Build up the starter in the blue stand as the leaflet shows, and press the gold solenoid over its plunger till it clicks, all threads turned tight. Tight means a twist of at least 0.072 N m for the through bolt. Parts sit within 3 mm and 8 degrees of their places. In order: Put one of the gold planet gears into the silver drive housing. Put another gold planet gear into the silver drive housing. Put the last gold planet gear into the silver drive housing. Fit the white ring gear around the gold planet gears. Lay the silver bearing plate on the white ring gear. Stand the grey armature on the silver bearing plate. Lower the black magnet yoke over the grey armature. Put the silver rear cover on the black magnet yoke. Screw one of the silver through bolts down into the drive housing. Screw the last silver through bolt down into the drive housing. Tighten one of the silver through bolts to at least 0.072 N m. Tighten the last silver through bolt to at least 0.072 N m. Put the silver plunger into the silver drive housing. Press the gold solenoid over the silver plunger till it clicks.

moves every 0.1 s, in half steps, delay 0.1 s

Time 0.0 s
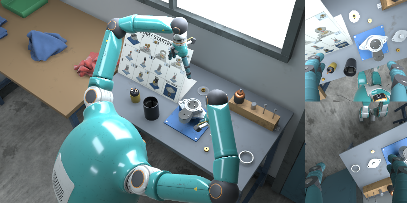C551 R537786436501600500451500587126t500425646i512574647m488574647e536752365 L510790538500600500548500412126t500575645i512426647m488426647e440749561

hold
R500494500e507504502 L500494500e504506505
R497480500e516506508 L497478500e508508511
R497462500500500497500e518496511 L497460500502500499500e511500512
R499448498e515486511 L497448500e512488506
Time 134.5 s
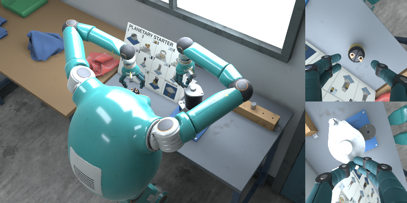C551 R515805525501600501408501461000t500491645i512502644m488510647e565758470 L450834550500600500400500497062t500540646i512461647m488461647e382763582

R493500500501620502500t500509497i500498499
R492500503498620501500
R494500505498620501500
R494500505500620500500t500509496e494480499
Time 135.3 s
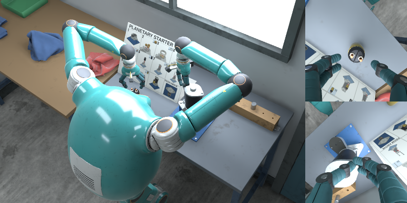C551 R513805526500600500479500598000t500491645i512501644m488510646e563751471 L449834550500600500400500497062t500540646i512461647m488461647e382763582

R501500509500620500500
R501500509502620499500
R503500508502620499500
R505500506500620500500e496480495
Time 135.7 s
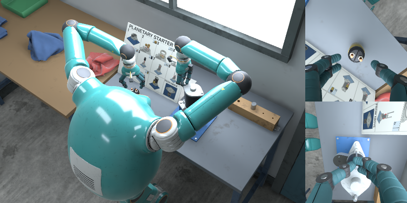C551 R513805527501600500563499578000t500491645i512501644m488510646e562748471 L449834550500600500400500497062t500540646i512461647m488461647e382763582

R506500505500620500500e497476492
R507500502500620500500e497478492
R507500502500620500500
R507500500500620500500
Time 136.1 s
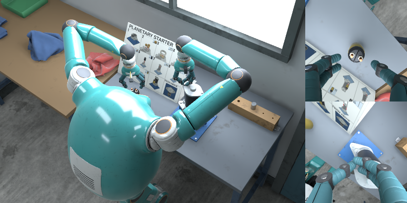C551 R514805528500600500600500500000t500491645i512501644m488510646e561743470 L449834550500600500400500497062t500540646i512461647m488461647e382763582

R504500499500592500500
R503500500500546500500
hold
hold
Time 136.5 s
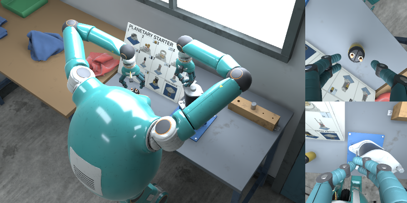C551 R515805528500600501586500449000t500491645i512501644m488510646e561741469 L449834550500600500400500497062t500540646i512461647m488461647e382763582

Rt500506497m500492497
Rt500502499i500499500m500497499
Rt500499500i500501500m500501500
Rt500498500i500502500m500502500
R500498500t500497500i500504500m500503500
Rt500496500i500505500m500504500
R500500500
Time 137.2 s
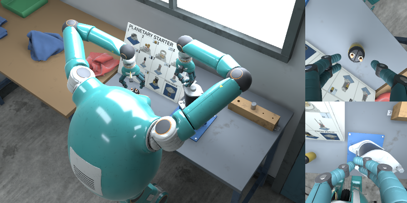C551 R515804528500600501586500449002t500489645i512503644m488513647e561741469 L450834551500600500400500497062t500540646i512461647m488461647e382763582

Rt500497500i500507501m500501500
R500500500500492500500i500507502
R497500500500452500500i500507502
R496500501500408500500t500499501e501510504
